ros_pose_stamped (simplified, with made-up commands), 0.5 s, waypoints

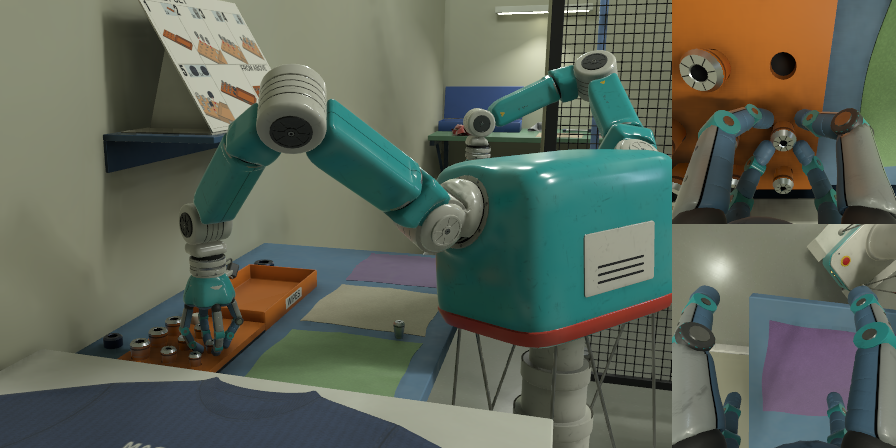R 434 -213 142, 0 0 -100, 0 100 0, 126, tips 0 -73 123, 72 0 123, 0 72 123, -72 0 123. L 254 581 31, 0 0 -100, -12 -99 0, 29, tips 0 22 123, 21 0 123, 0 -21 123, -21 0 123. Base. Camera -792 1021 488, 81 -54 -22, -56 -83 -1
right_pose: {position: {x: 0.4335, y: -0.2131, z: 0.1423}, orientation: {x: 0.000, y: -1.000, z: 0.000, w: 0.001}}
right_gripper: {position: 0.1261}
right_thumb: {thumb_x: 0.0000, thumb_y: -0.0726, thumb_z: 0.1232}
right_index: {index_x: 0.0724, index_y: 0.0000, index_z: 0.1233}
right_middle: {middle_x: 0.0000, middle_y: 0.0724, middle_z: 0.1233}
right_ring: {ring_x: -0.0724, ring_y: 0.0000, ring_z: 0.1233}
left_pose: {position: {x: 0.2543, y: 0.5808, z: 0.0307}, orientation: {x: 0.998, y: -0.060, z: 0.000, w: 0.001}}
left_gripper: {position: 0.0292}
left_thumb: {thumb_x: 0.0000, thumb_y: 0.0216, thumb_z: 0.1225}
left_index: {index_x: 0.0209, index_y: 0.0000, index_z: 0.1225}
left_middle: {middle_x: 0.0000, middle_y: -0.0209, middle_z: 0.1228}
left_ring: {ring_x: -0.0210, ring_y: 0.0000, ring_z: 0.1229}
base: {forward: 0.0000, left: 0.0000, turn_left: 0.000}

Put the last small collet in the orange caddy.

right_pose: {position: {x: 0.4338, y: -0.2131, z: 0.1421}, orientation: {x: 0.000, y: -1.000, z: 0.000, w: 0.001}}
left_pose: {position: {x: 0.2543, y: 0.5811, z: 0.0374}, orientation: {x: 0.998, y: -0.060, z: 0.000, w: 0.001}}
left_gripper: {position: 0.0346}
left_thumb: {thumb_x: 0.0000, thumb_y: 0.0238, thumb_z: 0.1225}
left_index: {index_x: 0.0233, index_y: 0.0000, index_z: 0.1226}
left_middle: {middle_x: 0.0000, middle_y: -0.0242, middle_z: 0.1229}
left_ring: {ring_x: -0.0245, ring_y: 0.0000, ring_z: 0.1230}
